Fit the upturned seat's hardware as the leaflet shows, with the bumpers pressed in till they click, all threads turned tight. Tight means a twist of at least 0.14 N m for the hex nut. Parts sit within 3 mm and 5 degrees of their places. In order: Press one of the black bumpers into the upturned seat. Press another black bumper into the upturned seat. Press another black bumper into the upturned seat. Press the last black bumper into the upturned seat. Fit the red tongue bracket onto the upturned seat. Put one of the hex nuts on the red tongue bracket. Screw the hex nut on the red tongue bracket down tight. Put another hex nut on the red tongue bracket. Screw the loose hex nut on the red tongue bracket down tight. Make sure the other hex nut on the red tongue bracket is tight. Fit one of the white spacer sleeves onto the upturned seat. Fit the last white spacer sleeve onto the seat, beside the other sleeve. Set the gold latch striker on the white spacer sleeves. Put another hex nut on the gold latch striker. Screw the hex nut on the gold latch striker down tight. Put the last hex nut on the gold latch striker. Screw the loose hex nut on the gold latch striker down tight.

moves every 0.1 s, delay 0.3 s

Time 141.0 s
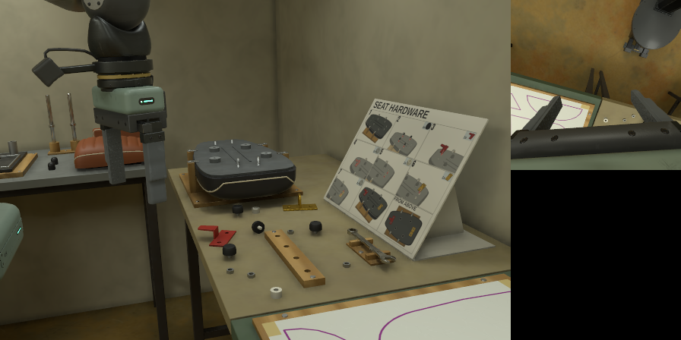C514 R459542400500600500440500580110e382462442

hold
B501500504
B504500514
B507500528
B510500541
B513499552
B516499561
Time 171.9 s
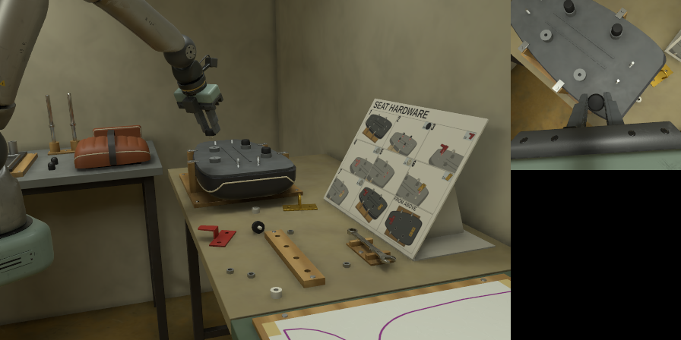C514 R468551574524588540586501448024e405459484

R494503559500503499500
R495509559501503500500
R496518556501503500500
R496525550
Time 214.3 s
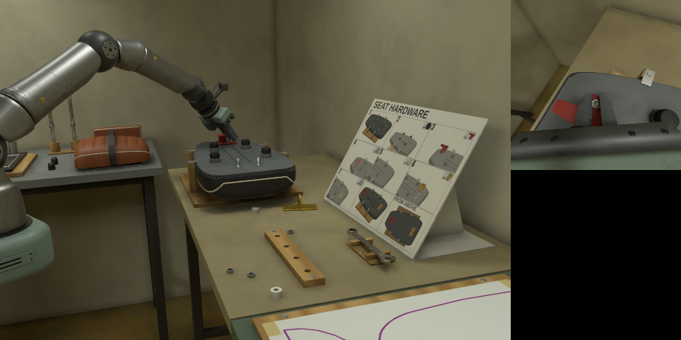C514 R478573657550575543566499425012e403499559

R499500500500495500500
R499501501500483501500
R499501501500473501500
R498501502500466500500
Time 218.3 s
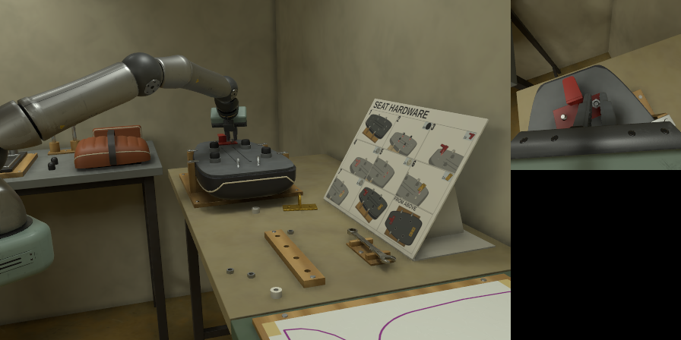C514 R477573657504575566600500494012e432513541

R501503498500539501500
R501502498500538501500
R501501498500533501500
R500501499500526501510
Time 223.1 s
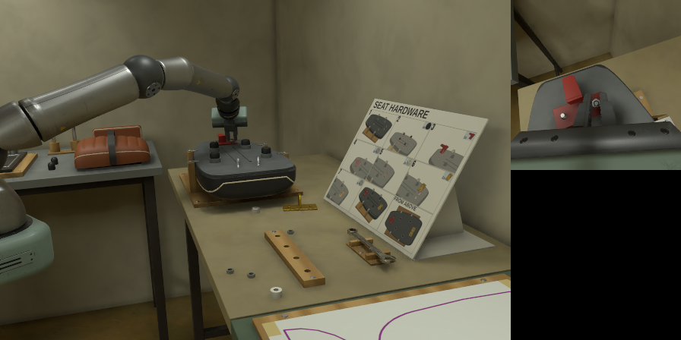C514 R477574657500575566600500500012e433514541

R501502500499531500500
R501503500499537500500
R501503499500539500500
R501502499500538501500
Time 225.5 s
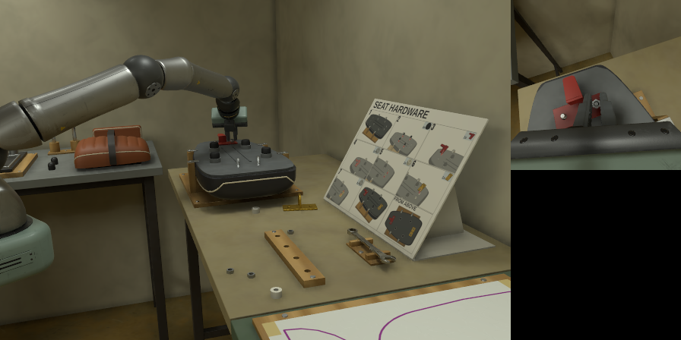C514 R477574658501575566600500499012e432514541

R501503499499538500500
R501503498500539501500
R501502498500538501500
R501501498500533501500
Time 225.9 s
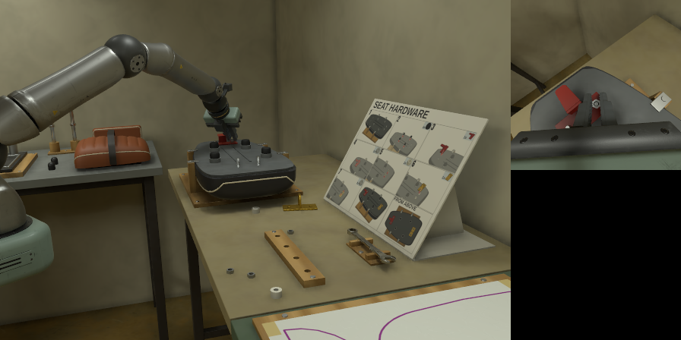C514 R477574657528575559591499458012e422502546

R500501498500526501510
R499500499500515500507
R498500501
hold
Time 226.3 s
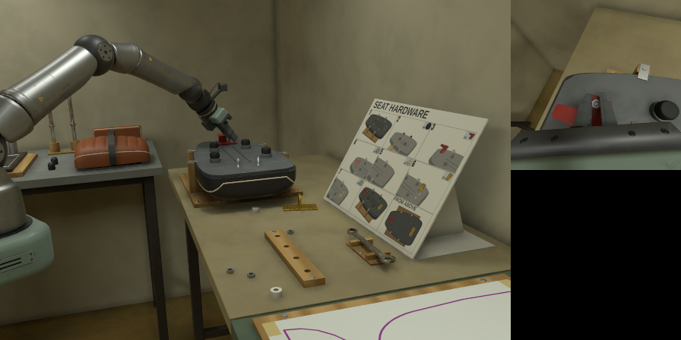C514 R478574657554575537557499418013e399501562

R500500501500498501500
R499500501500489501500
R499500501500479500500
R498501501500470500500
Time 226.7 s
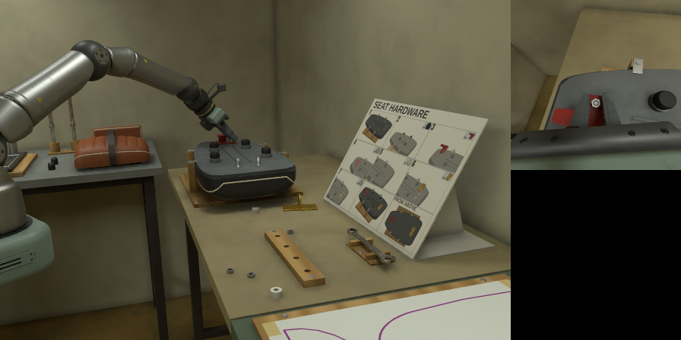C514 R478574656557575532550499413019e395504566

R498501502500464500500
R498500502500461500500
R497499501500460501500e564525462
R498498501501464501500
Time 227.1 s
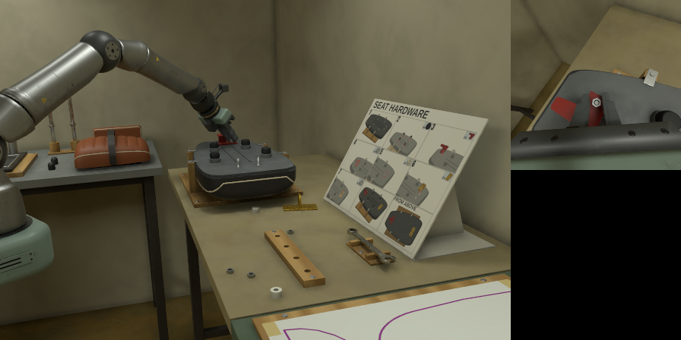C514 R477574657542576550577499437019e405499558

R499499500501470500482
R499500499501481500500
R499501499501492501500
hold
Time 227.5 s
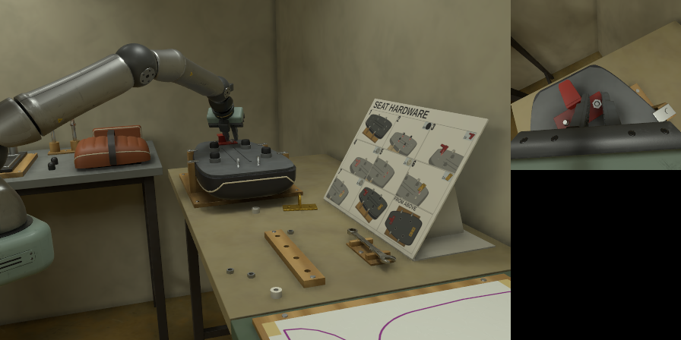C514 R477574658509576565599499487019e429507542

hold
R500501499499507500500
R501501499499517500500
R501502499499527500500
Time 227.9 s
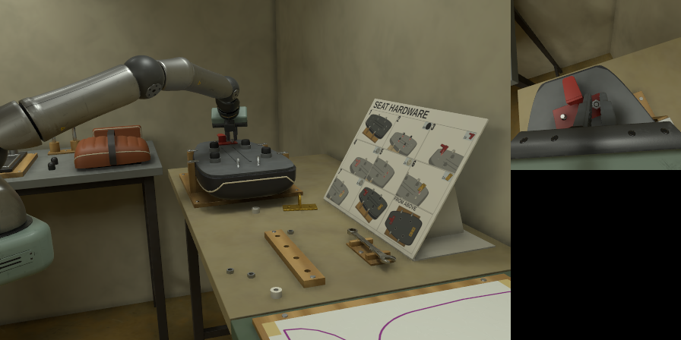C514 R477573658500575566600500500012e433514541

R501503499499535500500
R501503498499538501500
R501503497499539501500
R501502497500538501500
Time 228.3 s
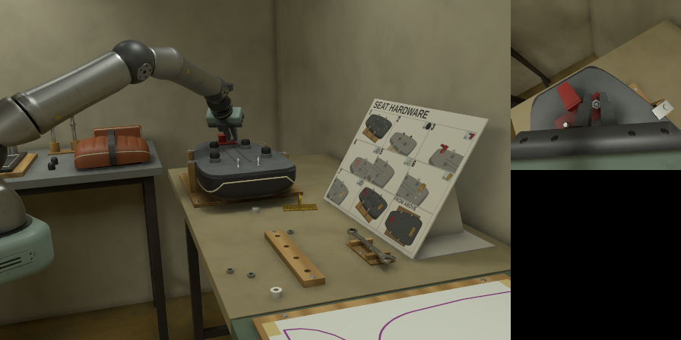C514 R477573658521575563595499469012e427505543

R500502497500533501500
R500501498500524501510
R499501499500513501507
hold
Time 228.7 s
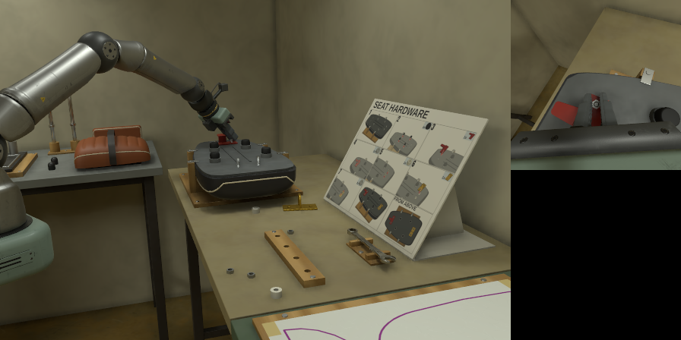C514 R478574657552575541563499423012e403499560

hold
R500500500500497500500
R499500501500487500500
R498501501500477500500
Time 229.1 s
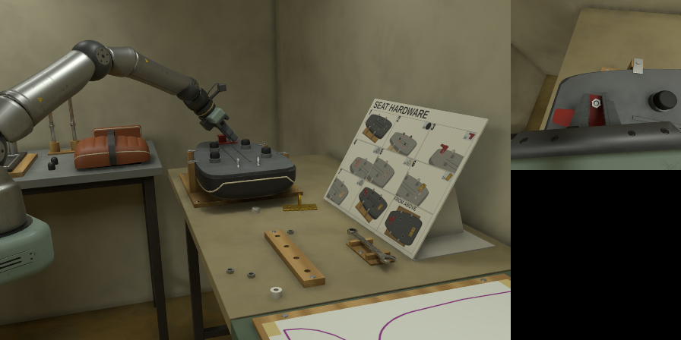C514 R478574656557576532550499413019e396504566

R498501501500468501500
R498500502500463501500
R498499502501461500500
R498499502501461500500
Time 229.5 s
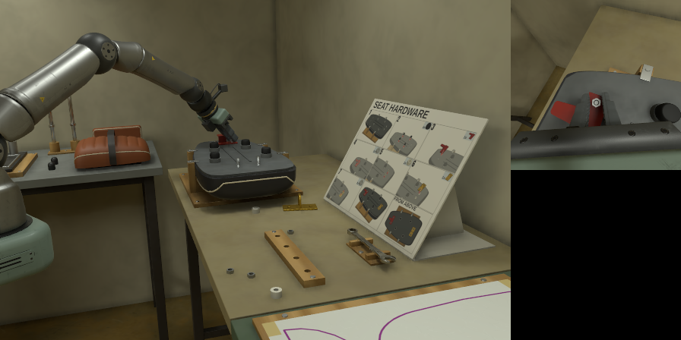C514 R478574657547576545570499428018e401500561

R498498501501465500500
R499498500501472500481
R499499499500482500500
hold
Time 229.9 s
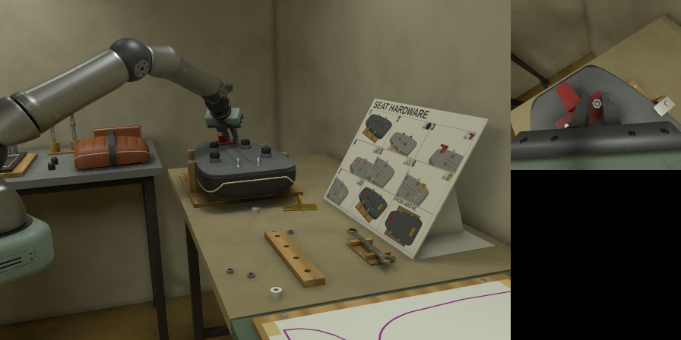C514 R477574658514576564598500478019e425504544

hold
hold
hold
R500500499500511500500
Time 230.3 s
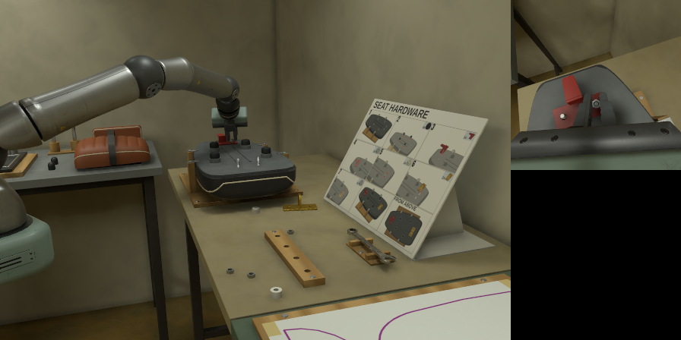C514 R477574658500576565600500500012e433514541

R501501500500523500500
R501501499500531500500
R501502499499536500500
R501502498499538501500
R501502498500539501500
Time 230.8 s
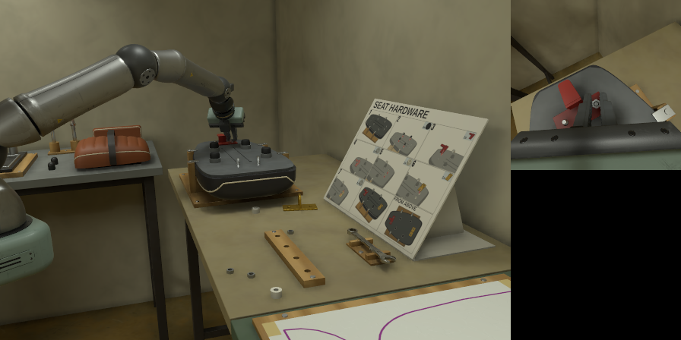C514 R477574658516575564597500477012e429508542

R501501498500536501500
R500501498500530500510
R499500498500520500507
R499500499
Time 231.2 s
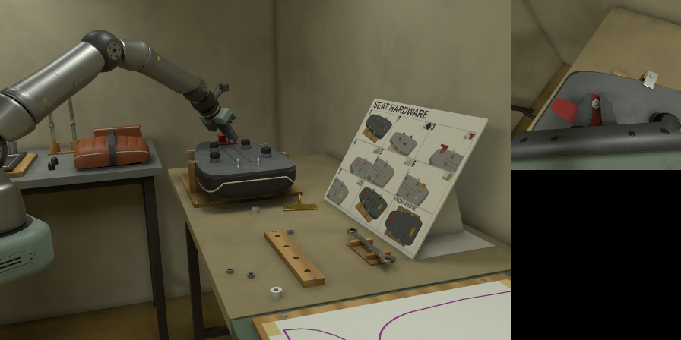C514 R478574657548575545569499427012e406499557

hold
R500499501501500500500
R499500501501494500500
R499500501500483500500
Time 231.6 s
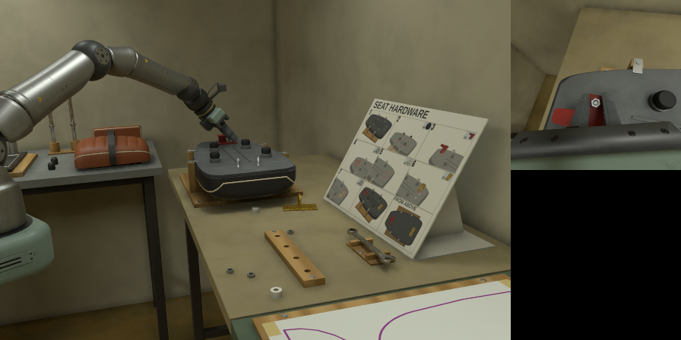C514 R478574656557576532550499413019e396504566

R498501501500473501500
R498501502500465501500
R498501502500461500500
R498499502500461500500
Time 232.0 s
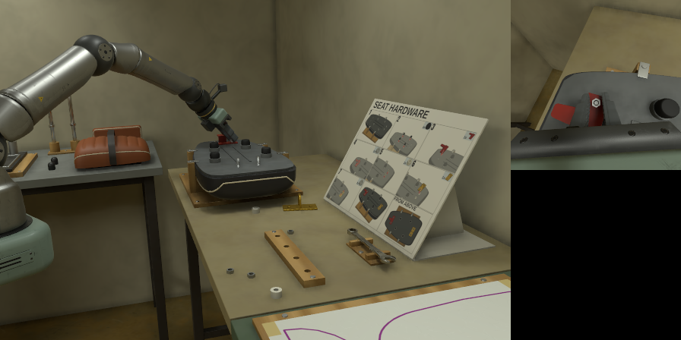C514 R478574657550576542564499423019e399501563

R498498501500463500500e555533468
R498498500501468500500
R499499499501475501482
R499500500501487500500
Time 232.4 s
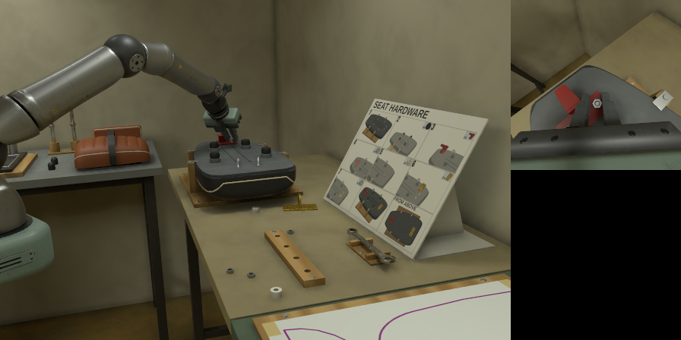C514 R477574658520576562595499470019e422502547

hold
R500501500500500500500
R500501500500503500500
R500501500500513500500
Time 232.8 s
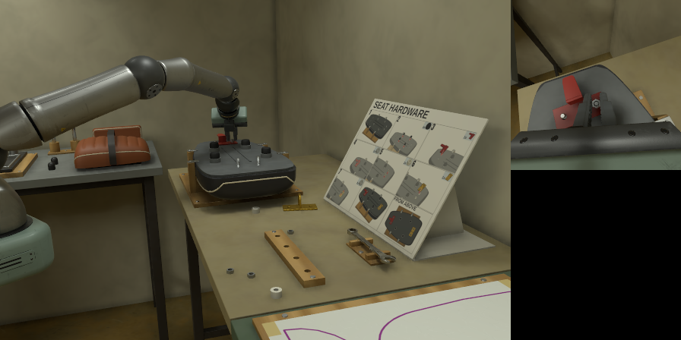C514 R477574657501575566600499499012e433514541

R500502500499523500500
R501503500499531500500
R501503499499537501500
R501503499499539501500
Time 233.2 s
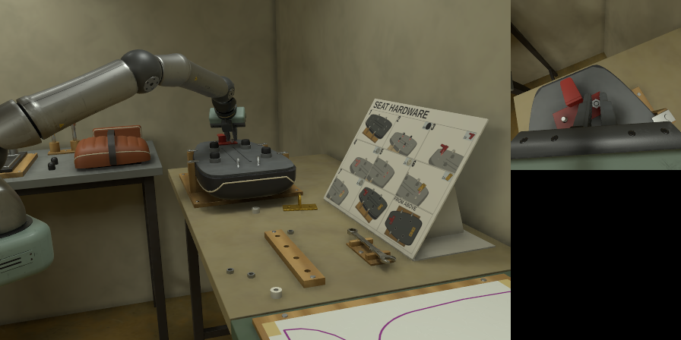C514 R477574657510575565599499486012e432511541

R501503498500538501500
R501502498500534501500
R500502498500528501510
R500501499500517500507
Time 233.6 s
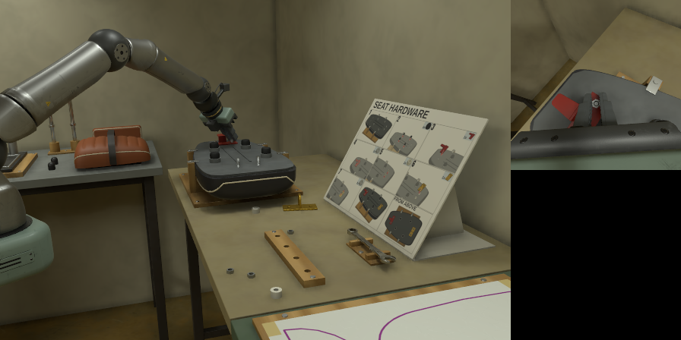C514 R478574657543575550576499435012e411498553

hold
R499500502500493501500
R499501501500481501500
R498501501500471500500
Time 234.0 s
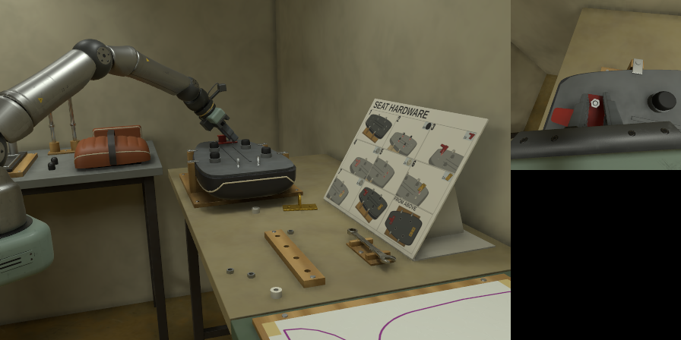C514 R478574656557575532550499413019e397504565

R497501502500464500500
R497500502500461501500
R498499502501461501500
R498498501501463500500
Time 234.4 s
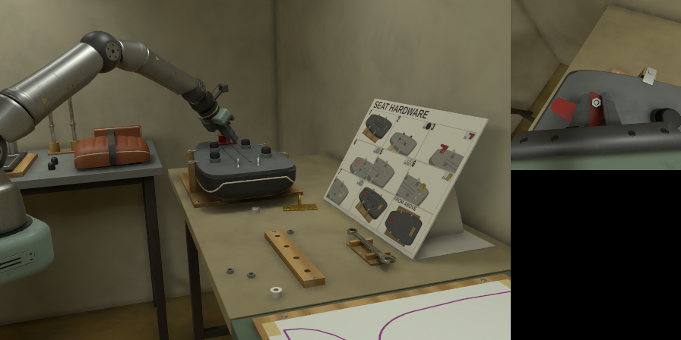C514 R478574657543576549576499434019e405499558

R498498500501468500500
R499499500501478500481
R500501499500490500500
R500500499500497500500
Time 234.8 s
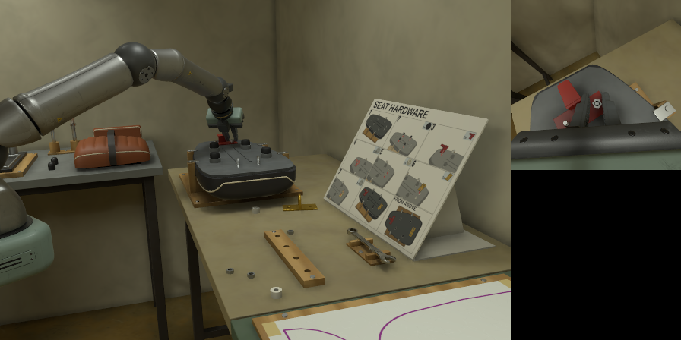C514 R477574658510576564599499485019e428507542

hold
R500501500500505500500
R500501500500515500500
R501501500499525500500
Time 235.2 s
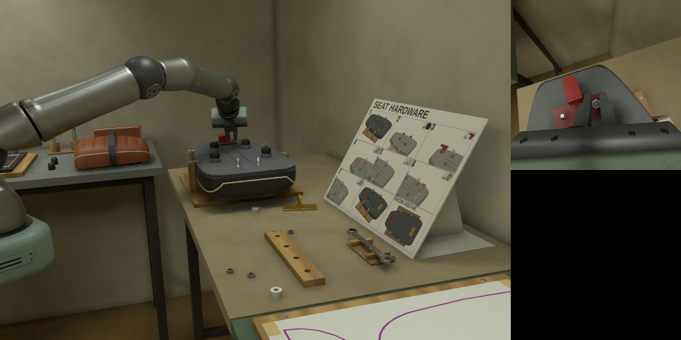C514 R477574658500575566600499500012e433514541

R501502499499533501500
R501503499500538501500
R501503498500539501500
R501502498500538501500
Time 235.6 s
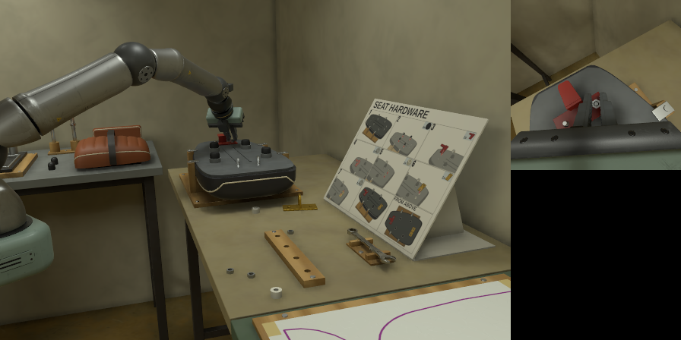C514 R477574658519576563596499472012e428507542

R501501498500533501500
R500501498500526501510
R499501499500515500507
R499500500500505500500
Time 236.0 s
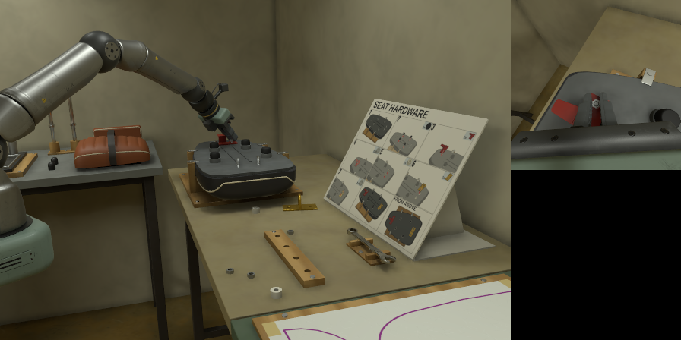C514 R478574657550575543565499424012e404499559

hold
R500500501501499501500
R499500501500490500500
R499500502500479500500
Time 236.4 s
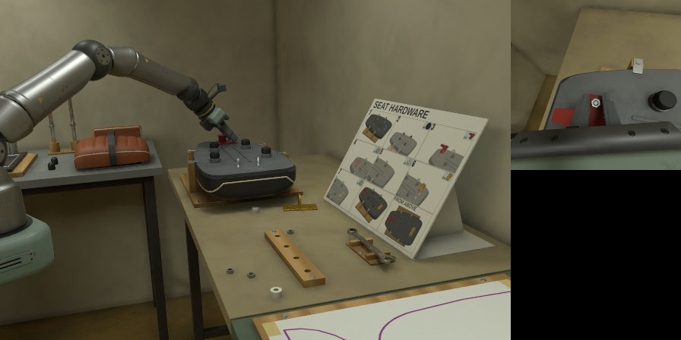C514 R478574656557575532550499413019e396504565

R498501501500469501500
R497501501500463501500
R497500502500461500500
R498499502500461500500
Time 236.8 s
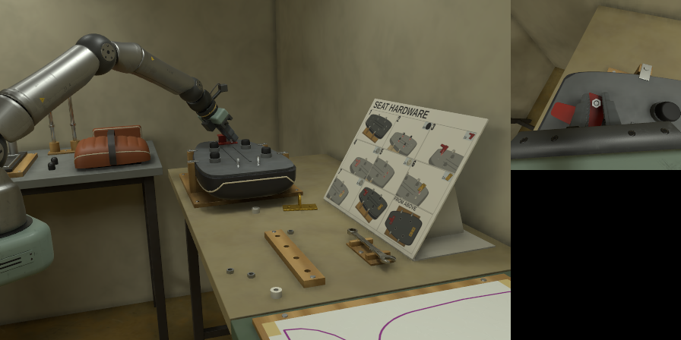C514 R478574657548576544568500426019e401501561

R498498501501464500500
R499499500501470500482
R499500500501480500500
R499500500
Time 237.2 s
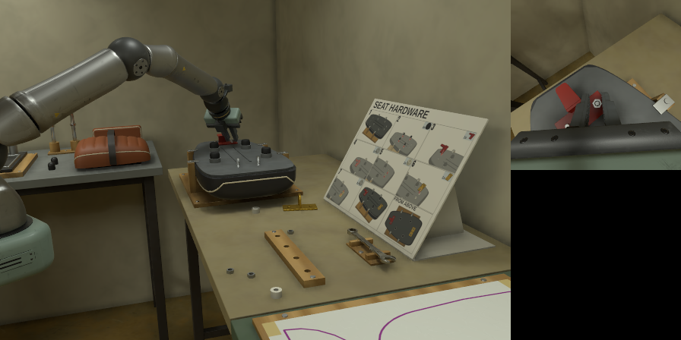C514 R477574658516576563597500476019e424504545

hold
R500500500500500500500
R500500500500507500500
R500501500500517500500
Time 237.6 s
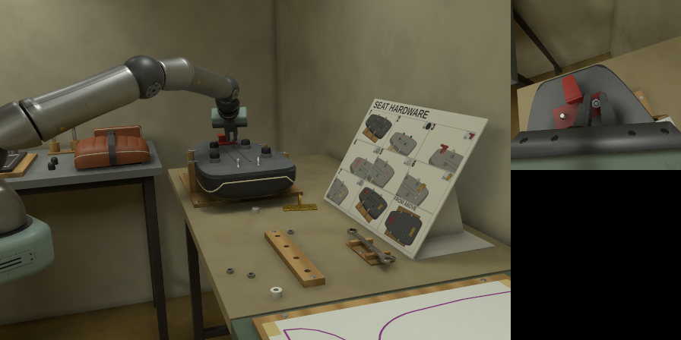C514 R477574657501575566600500500012e433514541

R500501500500527500500
R501502500499534500500
R501503499499538501500
R501503498500539501500
